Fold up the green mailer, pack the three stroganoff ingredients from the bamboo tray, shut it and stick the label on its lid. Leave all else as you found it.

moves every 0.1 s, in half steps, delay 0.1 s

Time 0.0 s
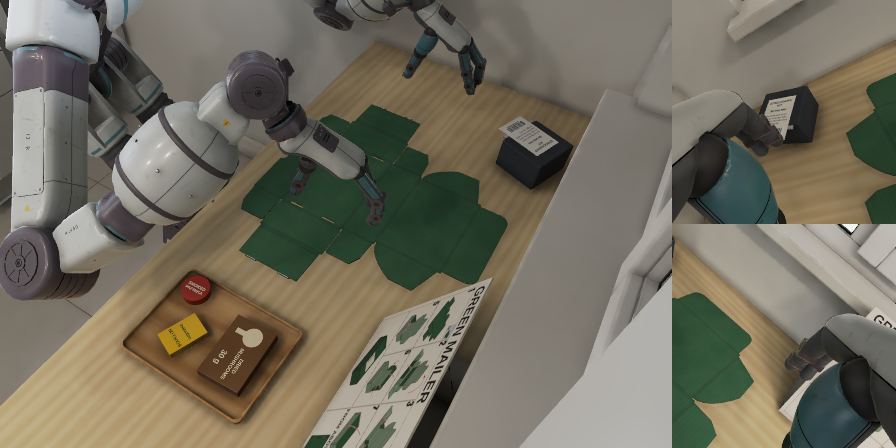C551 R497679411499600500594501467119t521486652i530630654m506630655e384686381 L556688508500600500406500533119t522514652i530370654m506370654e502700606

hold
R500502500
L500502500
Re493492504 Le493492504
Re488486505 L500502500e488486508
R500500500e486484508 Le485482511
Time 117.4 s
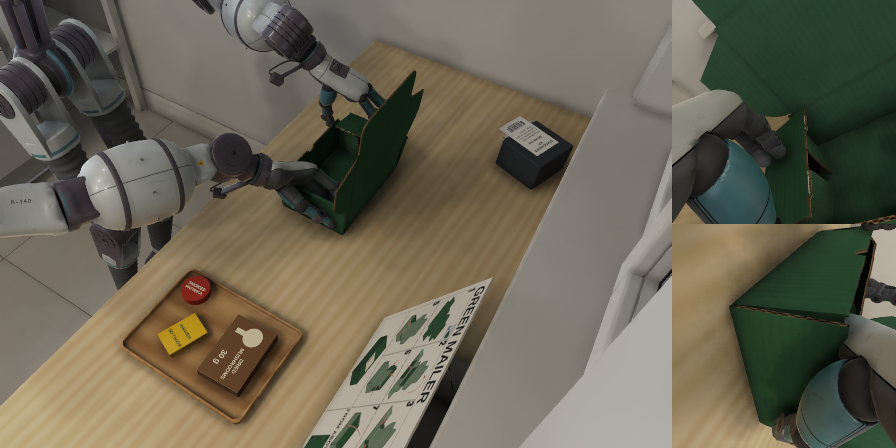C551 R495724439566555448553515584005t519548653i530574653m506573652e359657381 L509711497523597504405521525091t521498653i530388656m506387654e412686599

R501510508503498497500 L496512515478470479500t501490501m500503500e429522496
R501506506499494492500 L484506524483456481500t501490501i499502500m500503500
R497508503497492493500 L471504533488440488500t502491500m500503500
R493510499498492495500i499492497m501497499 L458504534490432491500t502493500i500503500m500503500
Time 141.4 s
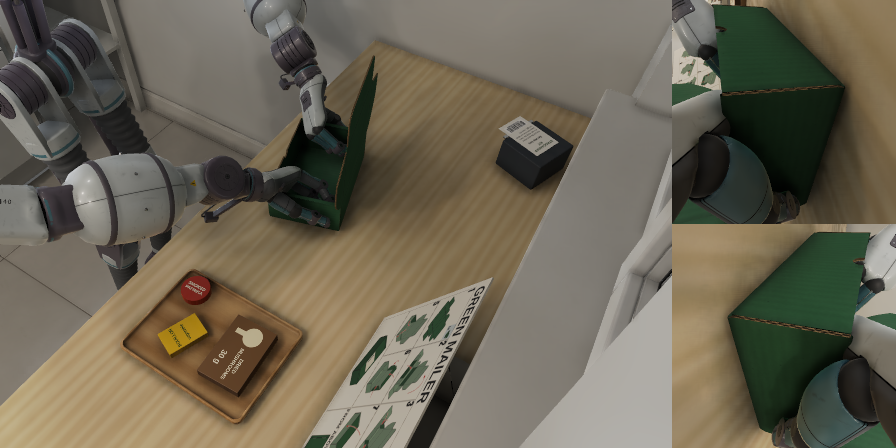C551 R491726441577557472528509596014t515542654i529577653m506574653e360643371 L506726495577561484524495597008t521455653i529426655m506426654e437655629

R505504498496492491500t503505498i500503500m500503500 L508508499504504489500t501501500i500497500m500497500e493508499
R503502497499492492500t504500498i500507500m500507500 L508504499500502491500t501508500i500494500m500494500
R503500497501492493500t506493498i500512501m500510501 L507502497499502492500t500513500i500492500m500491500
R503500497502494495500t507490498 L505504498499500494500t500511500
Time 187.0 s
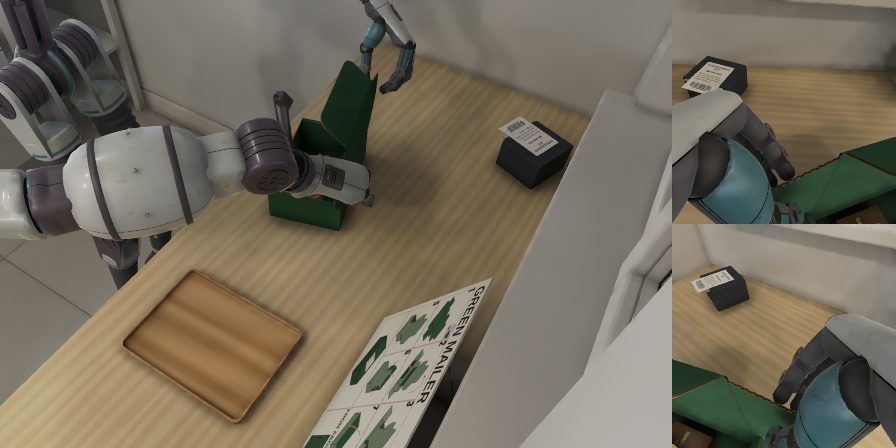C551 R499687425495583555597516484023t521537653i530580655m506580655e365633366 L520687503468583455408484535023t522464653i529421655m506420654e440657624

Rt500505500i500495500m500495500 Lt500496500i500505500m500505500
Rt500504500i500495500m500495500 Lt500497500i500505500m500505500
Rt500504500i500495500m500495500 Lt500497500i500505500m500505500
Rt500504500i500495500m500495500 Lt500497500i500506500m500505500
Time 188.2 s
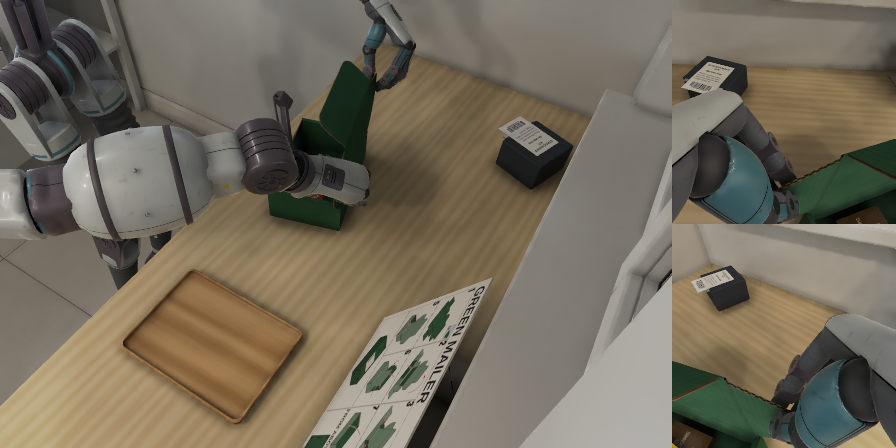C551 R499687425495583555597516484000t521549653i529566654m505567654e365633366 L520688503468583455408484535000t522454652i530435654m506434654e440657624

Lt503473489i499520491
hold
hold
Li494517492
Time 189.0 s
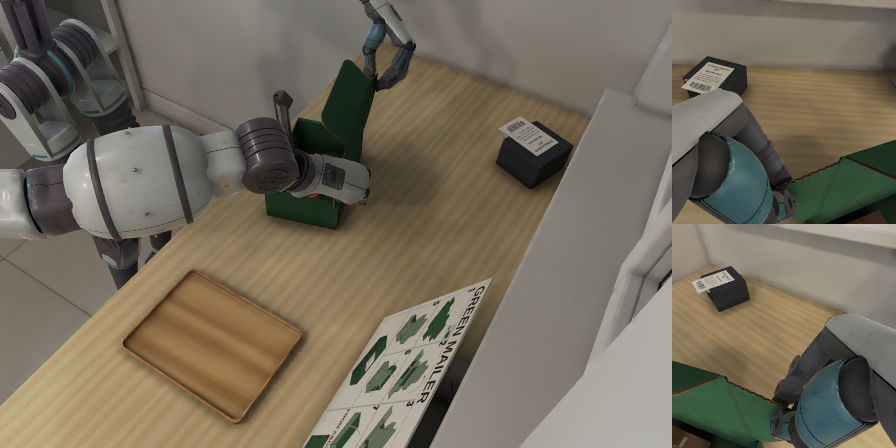C551 R499687425495583555597516484000t522549653i530566654m506567654e365633366 L520687503468583454408484535000t519453652i525436654m506435653e440657624

R481500506500536500500e460536509 L481502506503466501500
R467500514498558501500e442566521 L466502506503442501500
R461498520498570501500e446574530 L454502500502430499500t504472488i493516492
R464500527500574500500 L454502494502426499500
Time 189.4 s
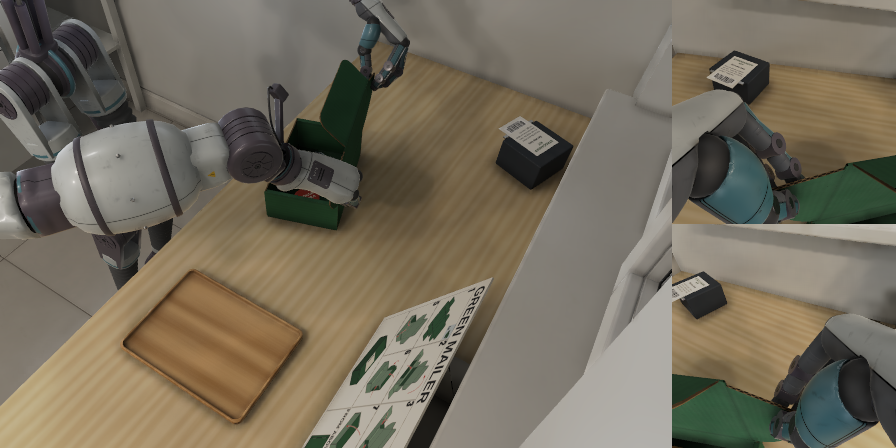C551 R495687426510584553589516457000t521549653i530565654m506568655e355643369 L517687504482584448402483507000t520454653i537440653m506434654e431663625

R471500533500578500500 L456504484502424499500
R477502538500578500500 L458504479503422501500t507471488m501510495
R483502540500572500500e530572568 L460506474503428501500t505472489i492512494m501510496
R487502541500564500500e541562567 L466506473502436499500
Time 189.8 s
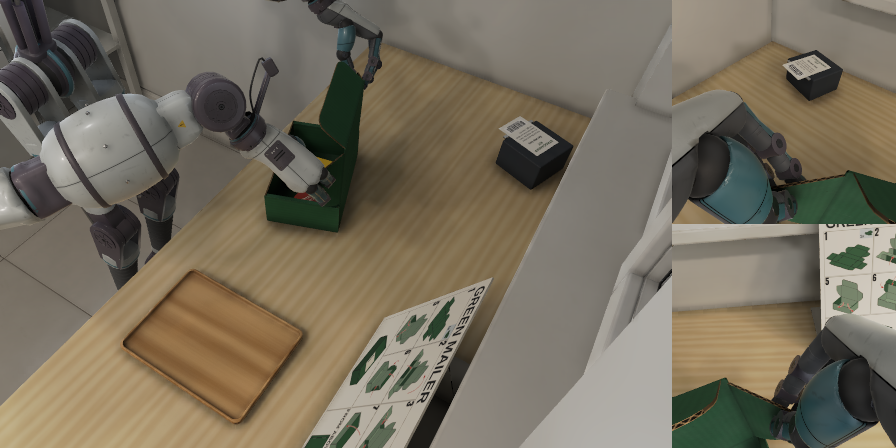C551 R490687431537584540554516417000t521549653i530567655m506567654e355657380 L510686503512584447412484455000t520454652i537440653m506433654e421679608

R493502534500550500500 L476506476502450499500
R497500528498534501500t502519492i499487494m500494497 L483508477501464502500t504482494i497511495m500507497
R497500523499516503500t500505499i500497499m500499500 L487508480501482502500t502497499i500503499m500502499
R497498523t500499500i501500500m500501500 L487506480t501501500i502501499m500500499
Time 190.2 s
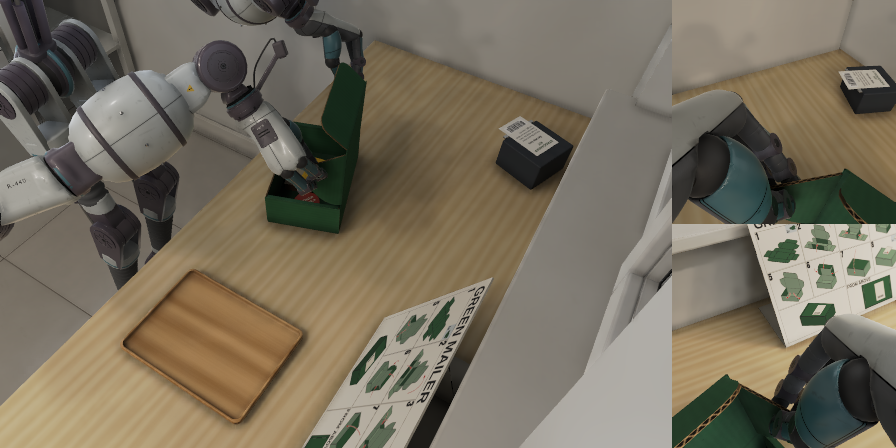C551 R488686436548584525524515404000t522549653i530568655m505566654e361665389 L506686499528584453431484429000t518453652i533438654m506432655e418685594

R499498522501494502500i500499500 L487504480501504502500t501501500i501501500
R500498524500490500500 L488504477501510502500i500502499
R502500523500484500500i500497499m500501500 L490502476500516500500i500502499m500499500
R503500523502480499500t499501499i500498498m500503500 L492502477500520500500t501501500i500499499m500497501
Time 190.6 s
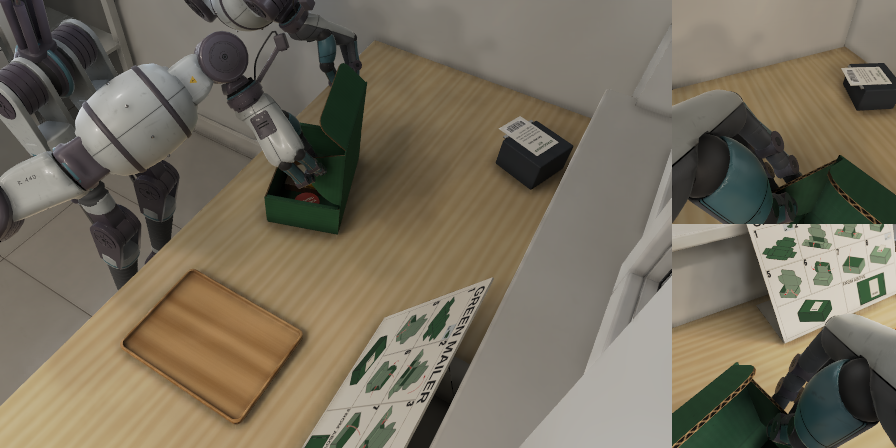C551 R487686440547584527527515405005t523545654i530572656m506567654e361665390 L503686496527584453429484432003t519457653i536434655m506432654e418686593

R505500522502476499500t498498499i500502498m500506500e496484482 L494502481500524500500t500504500i499494499m500493501
R506500513501470502500t497502498i500495497m500503500 L499502487500530500500t499500499i498497498m500497500
R506500489501456502500t497500498i500495497m500504500 L511500506501544502500t499502499i497494498m500495500
R506500469501444502500t496497498i500496497m500506500 L522500525501556502500t500506499i496492498m500494500e530448598
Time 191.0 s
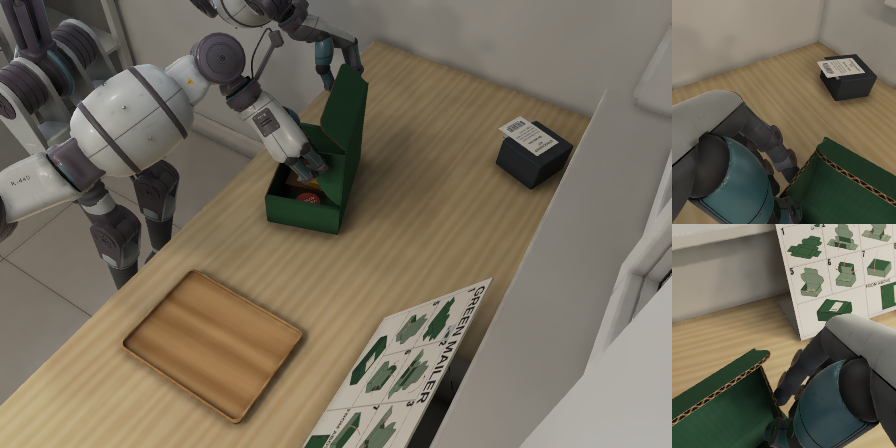C551 R488686442541585534543515411015t523540654i530580656m506571654e359660384 L502686493518584449418485445014t521461653i535426654m506427654e420682601

R505498456501438502500t497494498i500499496m500510500 L527498536501560502500t500510499i494488498m500490500e536434611
R505496456501438502500t498490499i501505498m500511501 L528496540499560503500t501511500i494485499m500489500
R503494453501438502500t500488500i501511499m500511500 L528494540499562503500t501510501i495485500m500489501
R501496454501438502500t501489501i501514500m500510500 L526494539499562503500t501507501i500493502m500491500
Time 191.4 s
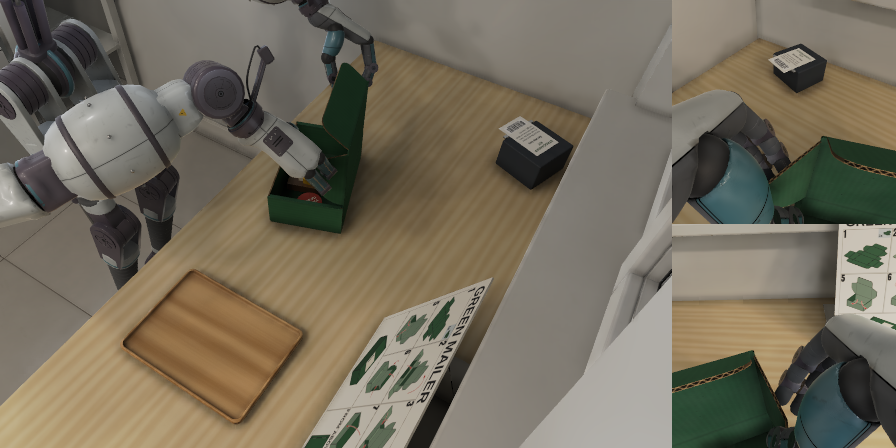C551 R488686435521586547576516437029t520532652i530581652m506582655e353646371 L506686500495585448403484484037t521471652i528412652m506416654e427668621

R502496451501440502500t502494501i500510501m500507500 L526496539498560501500t500503501i502499502
R506498454502440499500i499504502 L528498538498558501500
R515500459502440499500i499500502 L535498530498560501500
R529500467503444497500 L542498512495556498500
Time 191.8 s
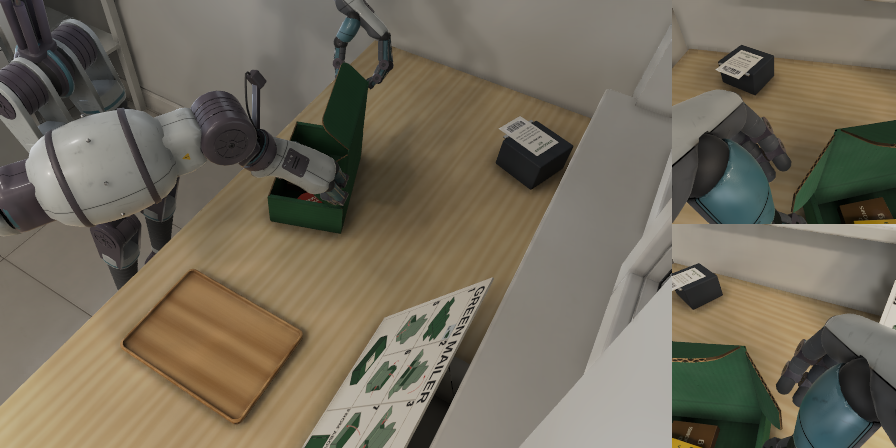C551 R487685426499586552595517475047t521524653i530593654m506591655e355636365 L510686508473586456405483526047t521476654i529408654m506409654e435654632

R554502494503454488500 L551500477490546491500
R563504514504468483500 L546504456488532488500
R542504516501484488500 L529502466492518491500
R515498504
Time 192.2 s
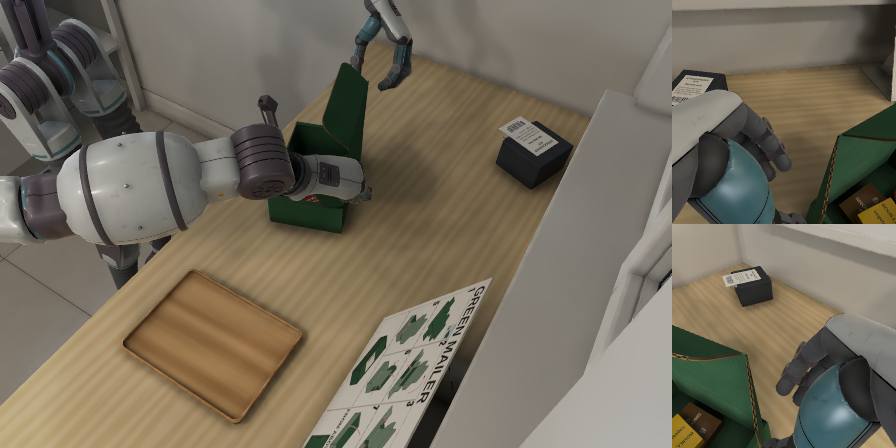C551 R498686425490585552599509504047t521524653i530592655m506591655e366638369 L519686504465585461416490554047t521476654i530408654m506409654e443654625

hold
hold
R498502501500500500500
hold
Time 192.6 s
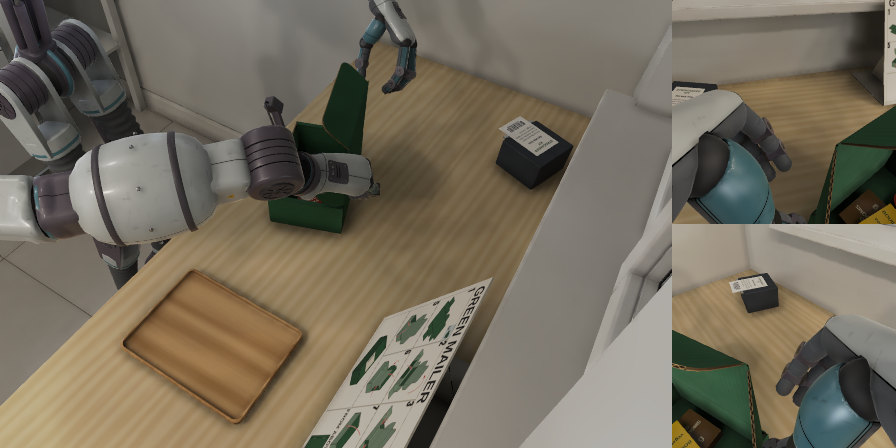C551 R498685425491585551600508505047t521524653i530592655m506591655e366638369 L519686503466585460417492555047t521476654i530408654m506409654e442654625

R502502499 L504504498
hold
hold
hold
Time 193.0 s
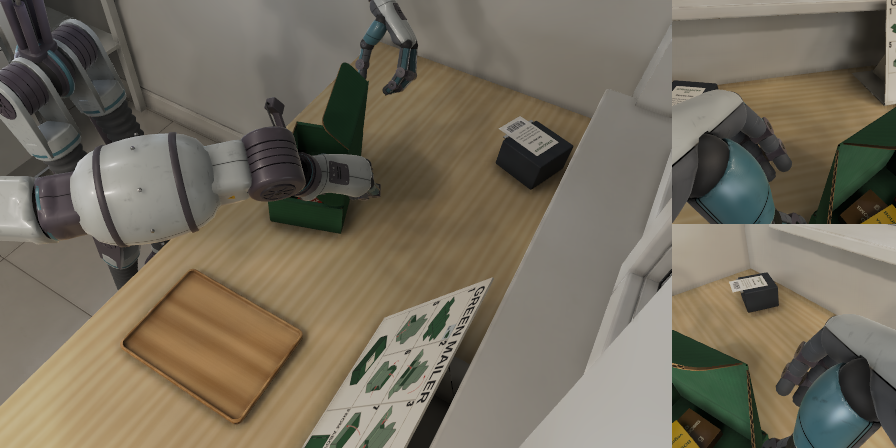C551 R498686425490585551600508505047t521524653i530592655m506591655e366638369 L520686503466585460417492554047t521476654i530408654m506409654e442654625

hold
R510502502501496502500 L484500488501488502500
R517502508 L468500477502478504500
R508500518503502501500 L462500473499476503500
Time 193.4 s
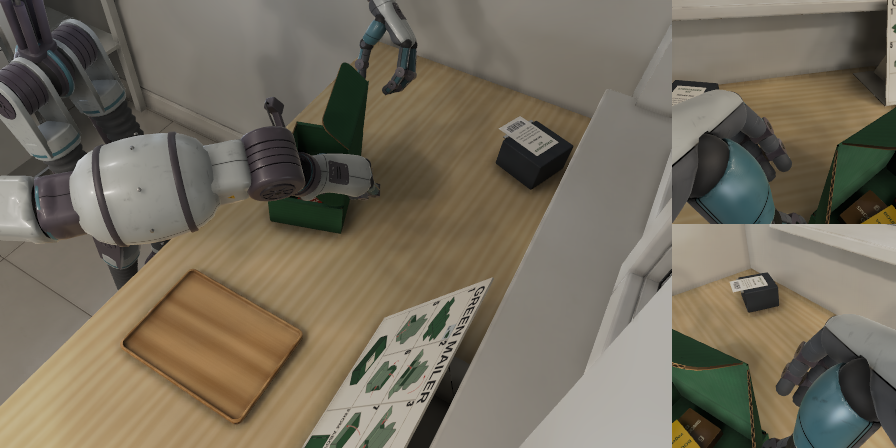C551 R499686426489585552599509506047t521524653i530592655m506591655e368638370 L518686501467585459414491550047t521476654i530408654m506409654e441656625

R493498525503512501500e489498494 L470500476498480501500
R487500530503518501500 L474500476498480501500
R491498530503518501500t500501500i500499500m500499500 L480500474496482502500t501499499i500502500m500501500
R499500529504510500500t501503500i500498500 L488502473
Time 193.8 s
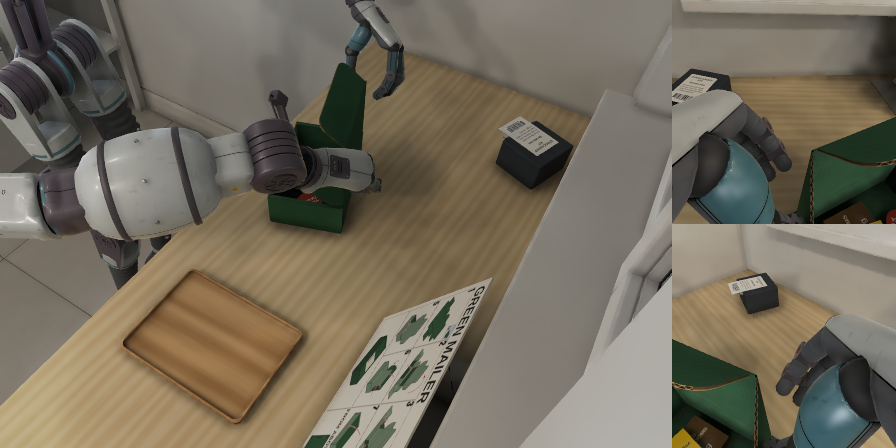C551 R498685431493584554599510498047t521524653i530592655m506591655e366639370 L512686496473584453407490536047t520475654i530408654m506409654e436660624

R508500527504502500500t501508499i500495499m500497499 L494502472496500502500t502496499i500501500
R511502526504498498500t502517497i500489498m500494498 L499502472t501500500i500499500m500499500
R508502523501496497500t502520496i500488497m500493498 L498502475500504500500t501494500i500503500m500501500
R495498518492498492500t503523494i500486497m500492498 L489498485504502489500t502485498i500509499m500504499
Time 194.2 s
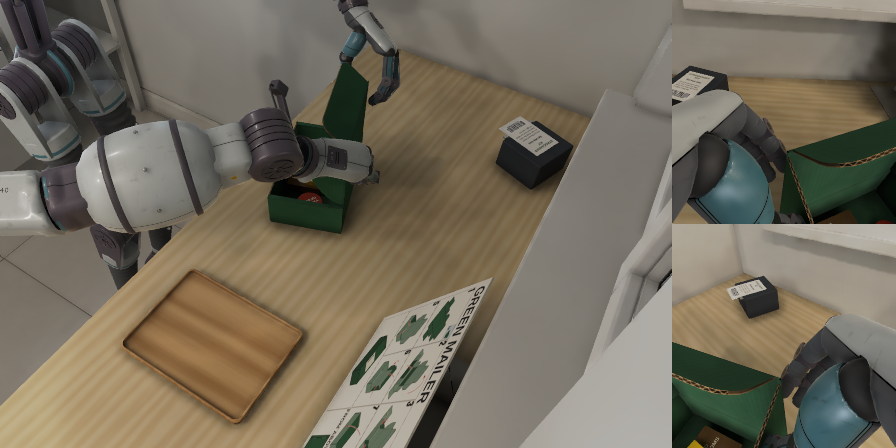C551 R500685436494583556599509496031t521534652i530584653m506586653e367640371 L511686491473583451407490535045t520475653i530409654m506409654e437662620

R482496514485500487500t503519495i500487497m500493499 L479496496507500482500t503474494i500516497m500508498
R464506512488502483500t502512497m500494499 L463508505502498479500t504472492i500518495m500510497
R453520512495500483500t502506499i500493499m500496500 L453522508496498482500t503479494i500515496m500509498
R452534510498500481500t502499501i500498500m500500501 L451536508495500483500t502493499i500509498m500505500
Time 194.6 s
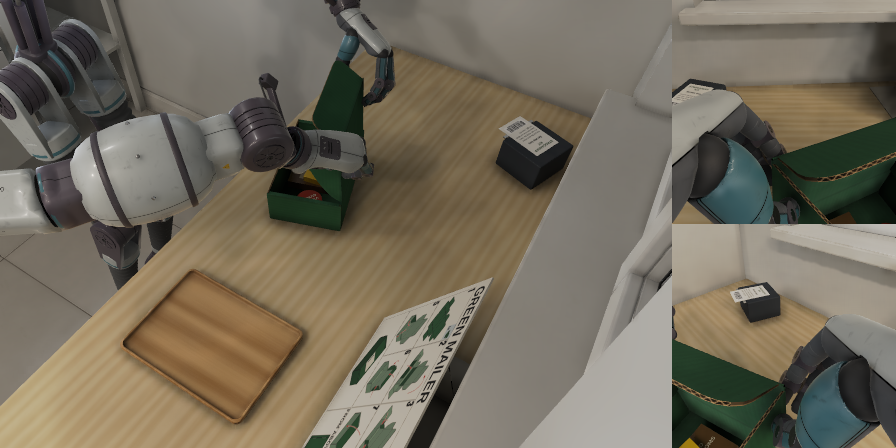C551 R496686438502587550600500496007t521549648i530576652m506578652e359642369 L507687490482586453406500535014t522454649i530421652m506418652e431665623

R458536510501500482500t501488503i500506502m500506502 L460536509495500485500t500502502i500503501m500501502
R475530507501500488500t501481504i500512502m500509502 L475532507498500490500t499506503i500499502m500498502
Rt501481504i500511502 L492516501498500496500i500499501m500500501
Rt502485503m500504501
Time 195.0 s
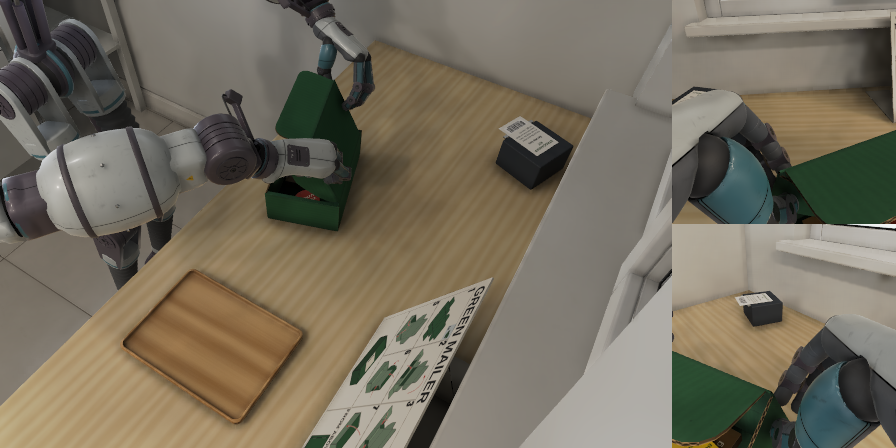C551 R488692440511586550599490496026t520537651i530582654m506584654e351645369 L500692492491586450407510535015t520457651i530423653m506420653e423667627

Rt502490502 Lt501502501i500500501m500501501
Lt502502501
Rt503496501 Lt502502501i500499501m500500501
Rt503498500
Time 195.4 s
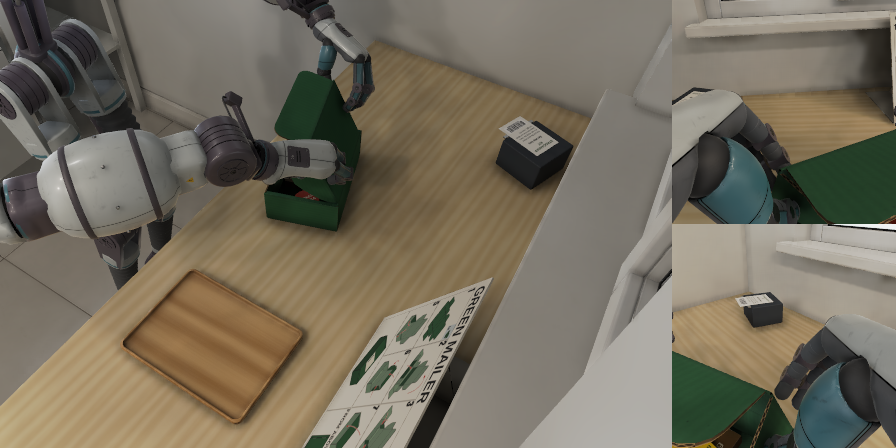C551 R489692440511586550599490496040t520526654i530586654m506586654e351645369 L500692492490586450407510535019t520460652i530422654m506420654e423667627

Rt503500500 Lt502502501
Rt502502500
Li500499500
Rt502503500
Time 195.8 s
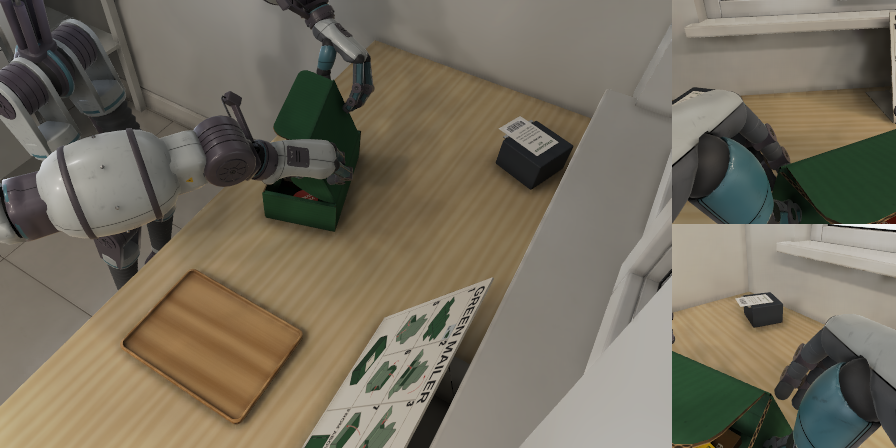C551 R489692440511586550599490496041t521525654i530586654m506586654e351645369 L500692492490586450407510535022t520463653i530421655m506420655e423667627

Rt502504500
Lt501501500
Rt502504499
Rt502504499
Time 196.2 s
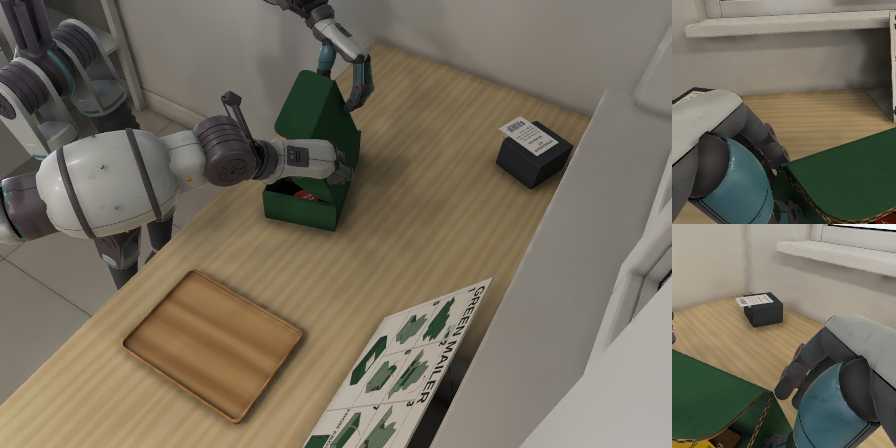C551 R489692440511586550599490496039t522527654i530586654m506586654e351645369 L500692492490586450407510535023t520463653i530420655m506420655e423667627

hold
Rt501503500
R499502503 L497504499m499500500
R484508509498504496500 L487510506498502496500t501500500m499500500
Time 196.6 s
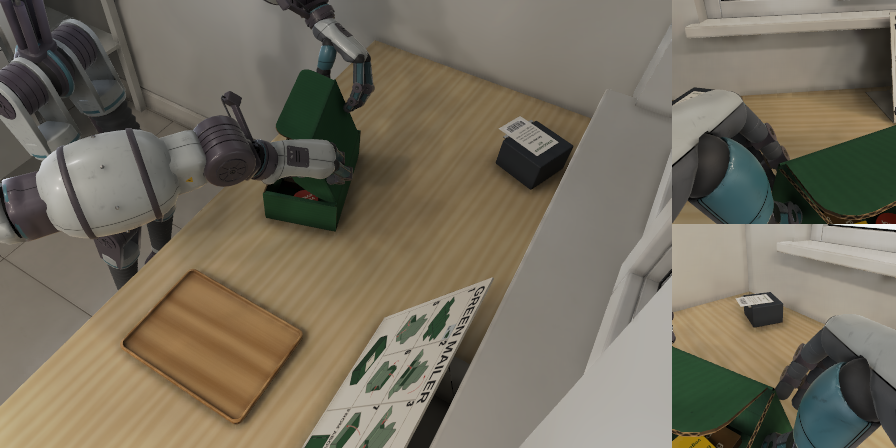C551 R489692440511586550599490496037t522529653i530586654m506586654e351645369 L500692492491586450407510535024t520464653i530420655m506420655e423667627

R468516516499508492500t501501500i500501500m500501500 L479518511497506493500t500501500m500499500
R464524518499506487500e450520506 L473526514495506489500i500499500
R471526513499504483500t501498500i500502500m500502500e453520508 L476528510493502484500
R478530505498502477500 L476534506491500480500
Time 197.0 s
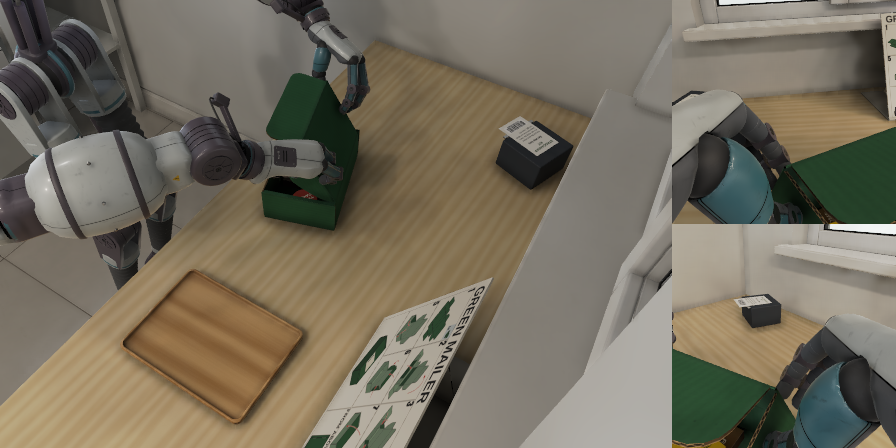C551 R484695442518586549598483493036t521531653i530587654m506587654e342648370 L496695494494585448409517538027t520465653i530419655m506418655e417667631

R480536504498500477500t501498500 L479538503491500480500t501502500i500498500m500498500
R488522503500500485500t502499500 L487524501494500487500t501506500i500494500m500495500
Rt502499500 Lt502508500i500492500m500494500
L499506498t502508500i500495500m500495499
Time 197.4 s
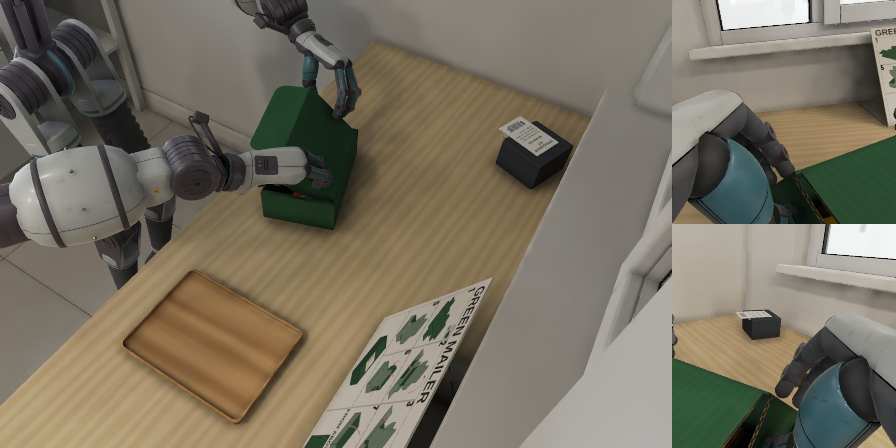C551 R481700443529583548595471493039t521529653i530588654m506588654e336652372 L493700494504583444412529537035t520469653i530415655m506413655e408671632

R502504499500500500500 Lt502506500
R500504500 Lt502503500i500501500
hold
Rt500499500 Lt501495499i500503499
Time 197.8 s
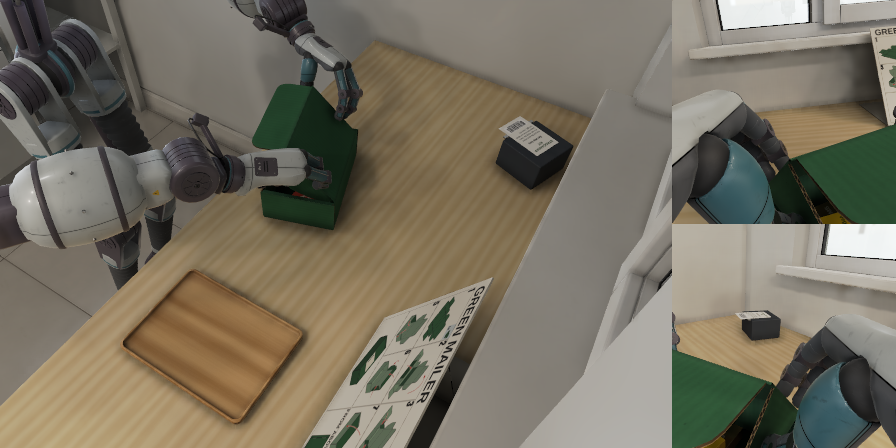C551 R481700443529583548595471493040t522528653i530588654m506589654e336652372 L494700494504583444412529537045t521475653i530411655m506409654e408671632

R497502503 L498502501499500498500t501491499i500505499m500501500
R490502507499500498500 L491502504
R485504506496494500500t500495500i500504500m500504500e494496496 L487502506504508498500t500495500i500503500e518476521
R488502503487478510500t501493501i500505500m500506500e527466477 L489500505517524504500t500501500i500499500m500499500
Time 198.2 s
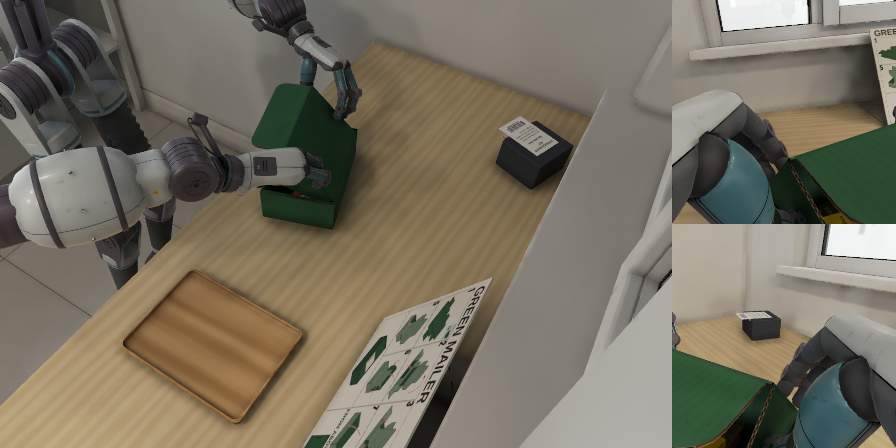C551 R480700444529583548595470494041t521527653i530589654m506589654e335652372 L492701495504583444412530537038t521469653i530413654m506409654e408670634

R496500500479466518500t501493501e561436460 L497498503527536508500t500506500i500495500m500498500
R500500496477460523500m500502500 L502502504533540510500t500508501i500494500m500497501
R494508496477462521500m500499500 L496508506531538506500t501508501i500495500
R484506503474470511500t500500499 L485508506526530500500i500497500
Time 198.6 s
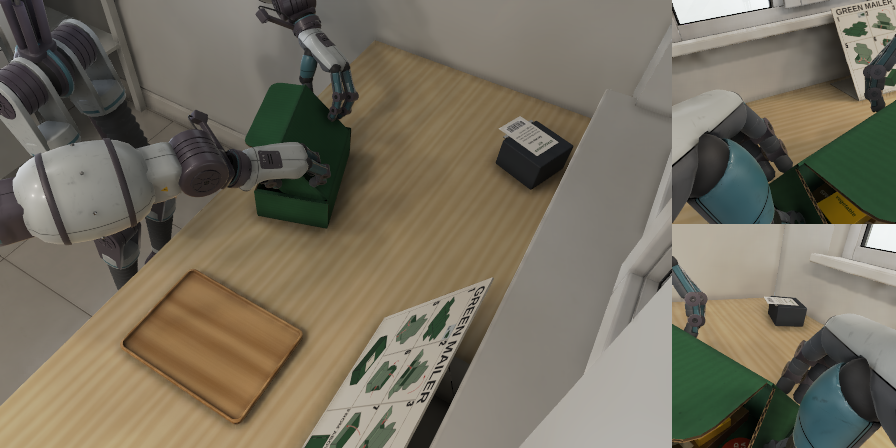C551 R477701443509591540596482519054t522520654i530594654m505594654e347639365 L491702496490592461423517561048t521475653i530407655m506407654e431652639

R477512508476476504500t499502499 L476512504521524493500t500502500
R480516509478482501500 L478514501518520490500
R493514505484486498500i500499500 L491512500514514492500t500499500i500501500m500501500
Rt500501500 L499510498
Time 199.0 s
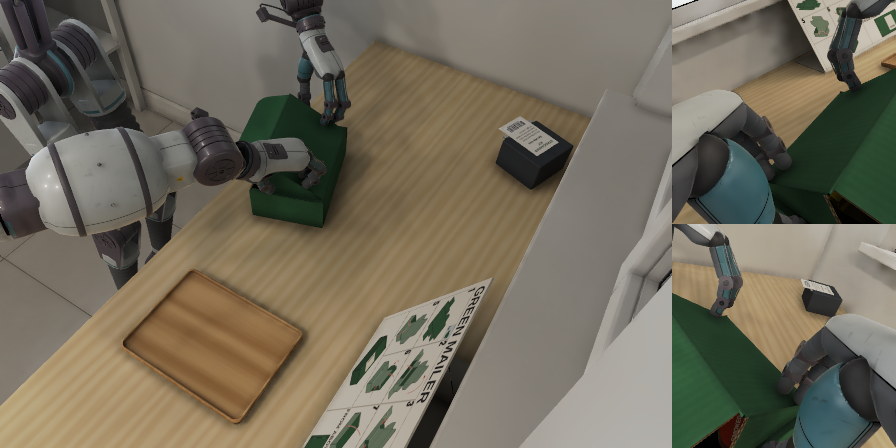C551 R473703444502597525592489537052t521522653i530594654m505593654e351638365 L487704498490597477435512575052t521478653i530406655m506406655e436649637

R503484497m501500500 L504486500
R505434491 L508440503
R507394495497506503500t500497500i500503500m500504500 L522408499503502501500t500496500i500503500m500503500
R501382508492518512500t500493500i500508500m500508500 L544410490505508507500t500495500i500505500m500505500
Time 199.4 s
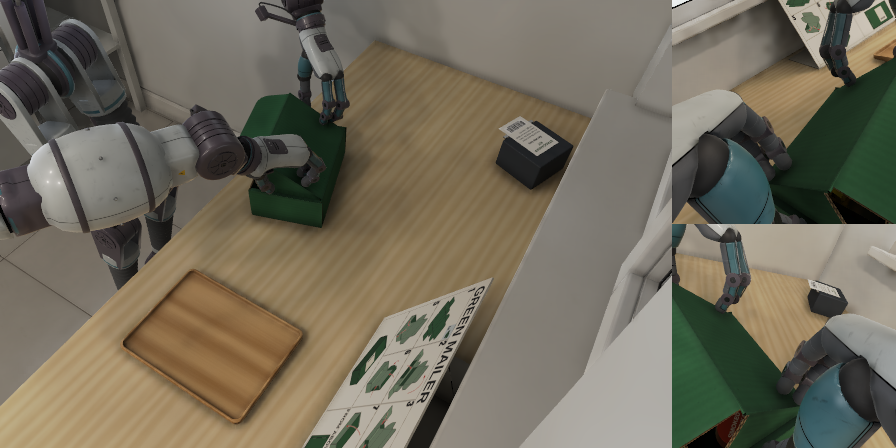C551 R474696443502597523592489539051t521522653i530593654m506593654e352633363 L488697498490597479436511576050t522477654i530406655m506407655e439645638

R495406528487532521500t500490500i500511500m500510500 L566448476508514514500i500505500
R497428547483544527500t500489500i500511500m500511500 L587488455510518518500t500494499
R500462570480550529500t500488500i500511500m500511500 L586524436510518518500t500499500i500501500
R507494595481550526500t500490500i500509500m500509500 L569548424509516516500
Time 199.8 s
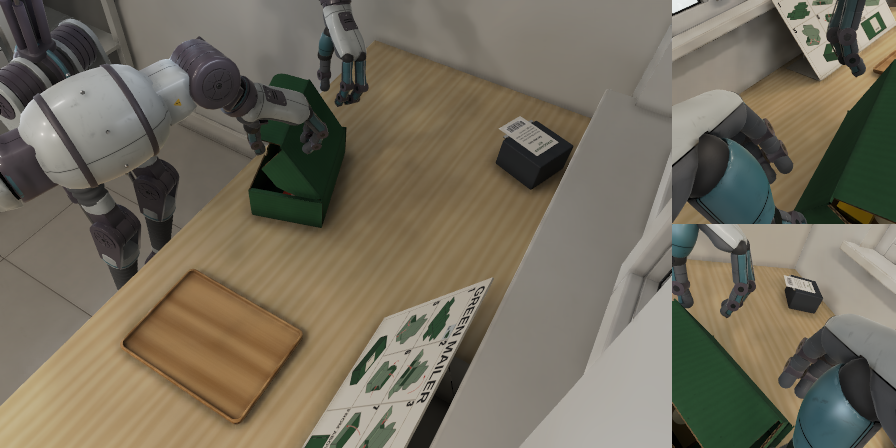C551 R473677449492599515599506515074t521511653i530605654m506605654e365632366 L502689492480597486444500583039t522471653i530412655m506412655e454644622

R510520613482546523500t501493500e636542587 L552558418507514512500
R512532621482542523500e636542602 L539564415506510508500
R511530600486532517500t503501501e609534594 L534568417505508507500
R506520559491516510500t503502501e559520555 L527572423505508507500
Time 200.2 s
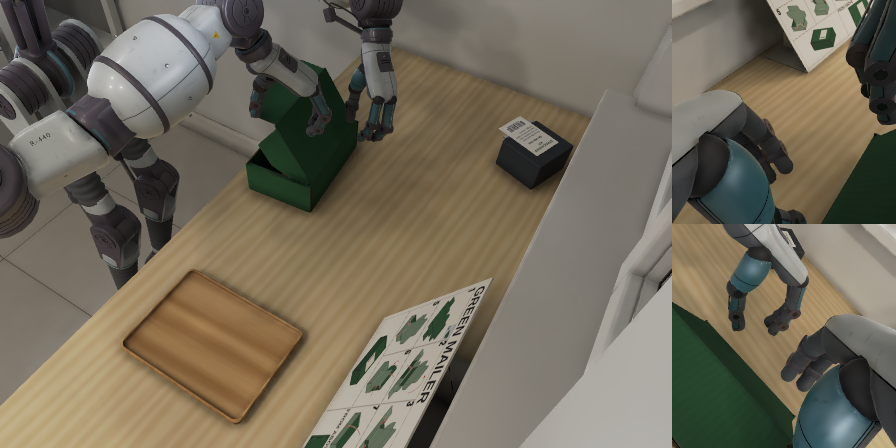C551 R474681471478597507596523482091t520501653i530613655m506612654e390641384 L512701475469595494453490588040t522472653i530412655m506412655e462650598

L518570436504506505500
Rt502502500 L496566456
Rt501502500 L484552479501500497500
Rt499501500 L488530497
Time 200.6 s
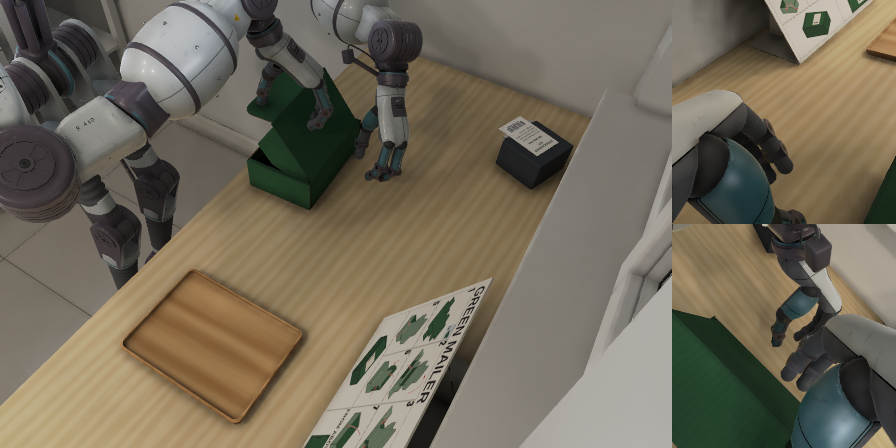C551 R474682474476597506594525478090t523503653i530613654m506612654e393641386 L514715464465594498457486589040t522472654i530412655m506412655e463654585

hold
L501502502
hold
hold
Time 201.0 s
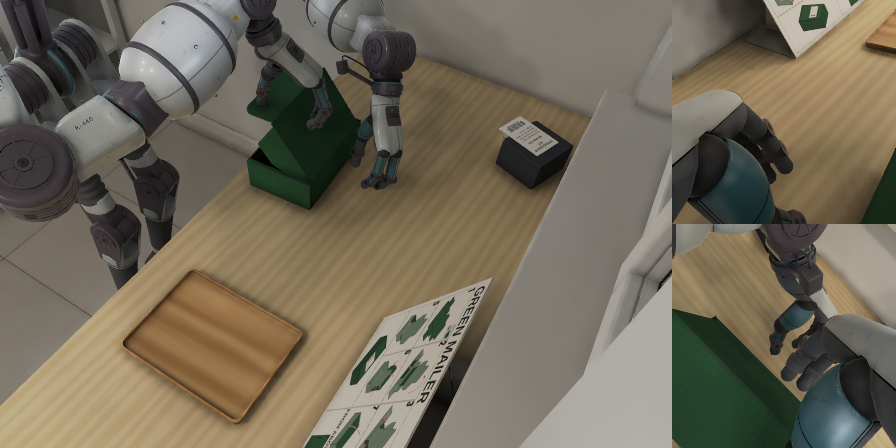C551 R474682475476597505594525478090t521503653i530613654m506612654e393641387 L513717464467594498456487589040t522472654i530412655m506412655e462655585

hold
L497498499
hold
hold
